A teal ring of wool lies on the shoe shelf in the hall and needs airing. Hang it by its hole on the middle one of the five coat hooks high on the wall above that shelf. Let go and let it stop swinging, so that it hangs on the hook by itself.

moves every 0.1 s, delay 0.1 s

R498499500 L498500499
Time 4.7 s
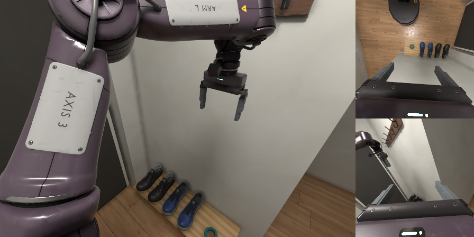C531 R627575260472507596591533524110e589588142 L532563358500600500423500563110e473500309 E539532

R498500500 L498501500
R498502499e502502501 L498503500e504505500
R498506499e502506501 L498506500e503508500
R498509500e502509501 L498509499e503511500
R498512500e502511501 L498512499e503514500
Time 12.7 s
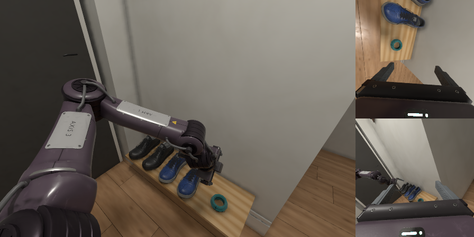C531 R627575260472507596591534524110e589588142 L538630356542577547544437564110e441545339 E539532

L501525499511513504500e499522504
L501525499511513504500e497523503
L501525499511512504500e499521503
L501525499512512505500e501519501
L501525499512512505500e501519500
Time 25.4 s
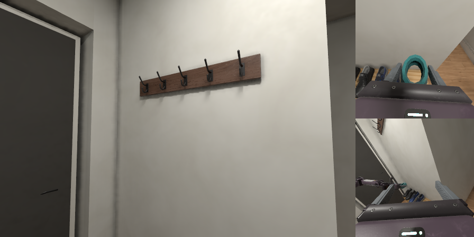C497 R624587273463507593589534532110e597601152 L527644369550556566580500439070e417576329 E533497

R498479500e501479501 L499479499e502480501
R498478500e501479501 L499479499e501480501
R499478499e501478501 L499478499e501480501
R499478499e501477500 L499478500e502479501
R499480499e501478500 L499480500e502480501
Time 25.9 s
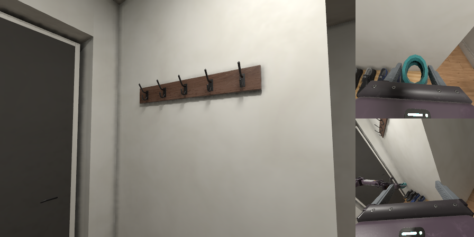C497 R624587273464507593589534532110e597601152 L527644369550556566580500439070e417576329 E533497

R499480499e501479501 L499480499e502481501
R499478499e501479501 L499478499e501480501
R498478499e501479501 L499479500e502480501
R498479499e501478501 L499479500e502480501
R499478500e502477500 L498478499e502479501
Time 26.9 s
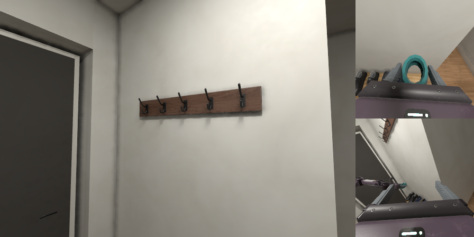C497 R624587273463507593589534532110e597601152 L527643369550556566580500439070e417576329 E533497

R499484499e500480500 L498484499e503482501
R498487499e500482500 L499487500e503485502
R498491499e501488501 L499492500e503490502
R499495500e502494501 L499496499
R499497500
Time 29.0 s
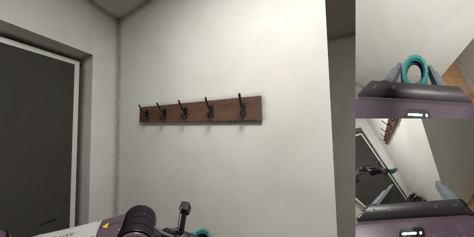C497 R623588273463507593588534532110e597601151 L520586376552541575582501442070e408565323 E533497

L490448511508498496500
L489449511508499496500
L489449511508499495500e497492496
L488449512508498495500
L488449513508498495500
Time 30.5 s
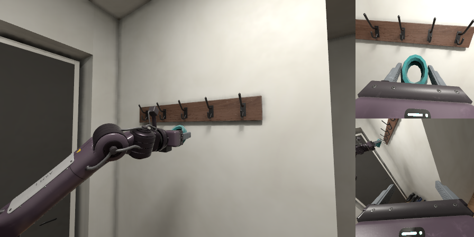C497 R624588273464507593589533532110e597601151 L502504402549491587587501451070e411555322 E533497

L487454522508499495500
L486455523508498495500
L488456525508498495500
L490457526508498495500
L493460530505499497500
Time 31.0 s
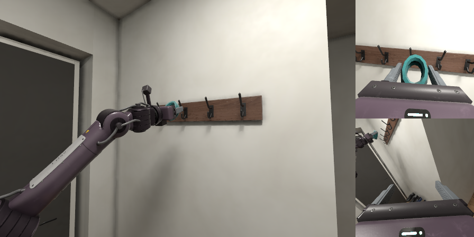C497 R624588273464507593589533532110e597601151 L495479416545474586589500454070e420548326 E533497

L497464531503500499500
L503474525
L505485518
L503493509500499499500
L500497502
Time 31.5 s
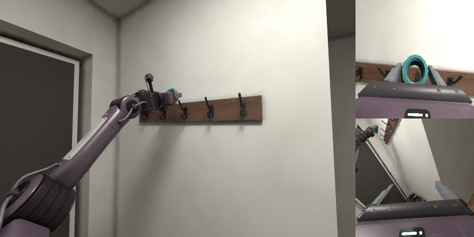C497 R623588273464507593589534532110e596601151 L496465431544470585589500454070e434538327 E533497

hold
L498499499
hold
hold
hold
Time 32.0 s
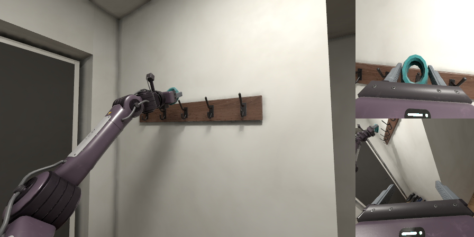C497 R623588273464507593589534532110e597601151 L496464431543470585589500455070e435538327 E533497

hold
hold
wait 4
L498499498
hold
hold
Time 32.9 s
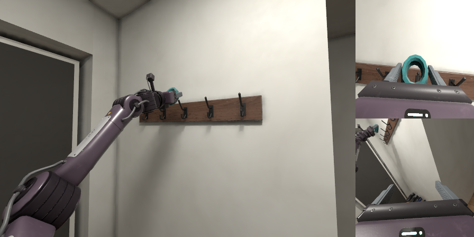C497 R623588273464507593589534532110e596601151 L496464431543470585589500455070e435538327 E533497

hold
L503499503
L509500508
L515504513500501500500
L516509517
L514515517
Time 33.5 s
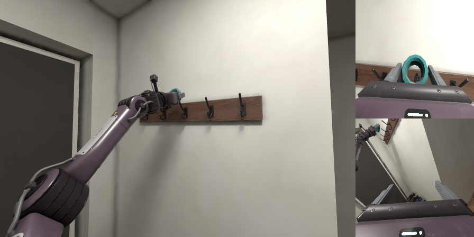C497 R623588273464507593589534532110e597601151 L501465436544470585589500454070e443537328 E533497

L511519514
L506522511
L504524508
L501521505
L500515502
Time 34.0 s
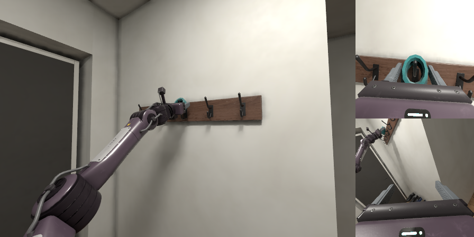C497 R623588273464507593589534532110e596601151 L506476443544470585589500454070e444541331 E533497

L500507499
L500502498
hold
hold
L498499498500500500540
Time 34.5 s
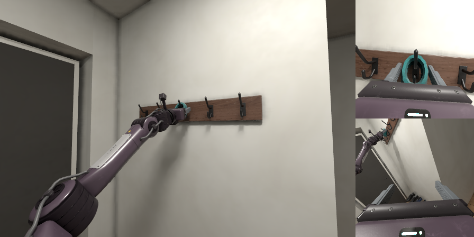C497 R623588273464507593589534532110e596601151 L507480444544470585589500454070e442544332 E533497

hold
hold
L499499499
hold
hold
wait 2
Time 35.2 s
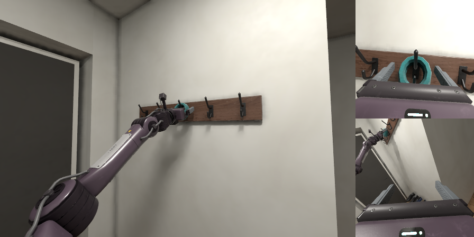C497 R623588273464507593589534532110e596601151 L507480444544470585589500454110e442544332 E533497

L498500496
L493503488
L487508478e470510496
L482514466
L480519458
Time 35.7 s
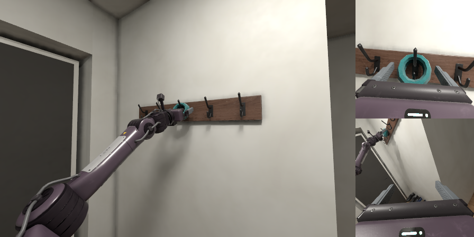C497 R623588273463507593588534532110e596601151 L504483437544470585589500454110e428549330 E533497

L483525457496500502500
L487528457492501504500
L491531459490501505500
L493534462490500506500
L496530470492500505500
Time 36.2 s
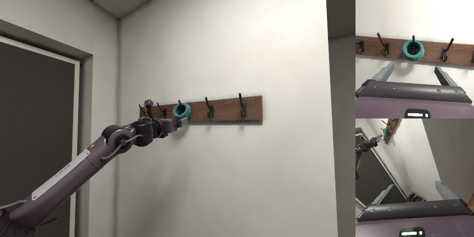C497 R624588273463507593588533532110e597601151 L496499414545482587589500454110e410558323 E533497

L498522480494500503500
L499512490
hold
hold
hold
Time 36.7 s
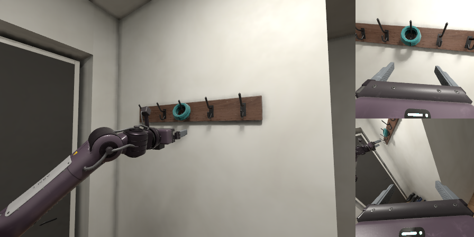C497 R624588273463507593588534532110e597601151 L495507407546490588589500454110e408559321 E533497

hold
hold
L500499498
hold
L500499499
hold
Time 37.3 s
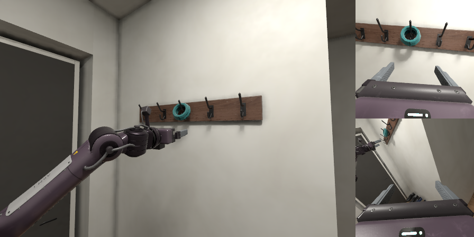C497 R624588273464507593589534532110e597601151 L496507407546490588589500454110e408559321 E533497

hold
hold
hold
hold
hold
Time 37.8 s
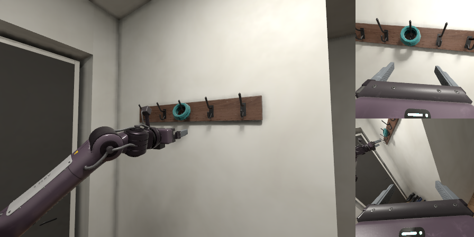C497 R624588273464507593589534532110e597601151 L496507407546490588589500454110e408559321 E533497

hold
hold
hold
hold
hold
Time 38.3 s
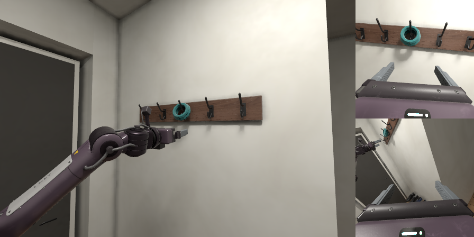C497 R624588273464507593589534532110e597601151 L496507407546490588589500454110e408559321 E533497

done
